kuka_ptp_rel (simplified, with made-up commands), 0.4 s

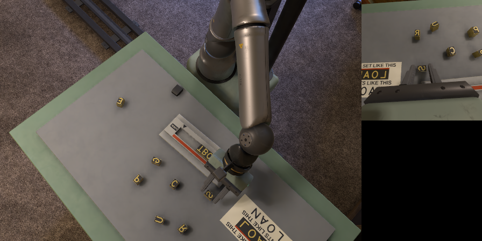R joints -50 10 0 104 -36 46 68, 457 351 903, 58 3 -81, 5 -100 0, 34. Torso joints 277. Base. Camera 602 386 1747, -25 -27 -93, -73 69 0

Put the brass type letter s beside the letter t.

PTP_REL {A1 -0.04, A2 0.17, A3 -0.05, A4 0.43, A5 -0.34, A6 -0.50, A7 0.49}
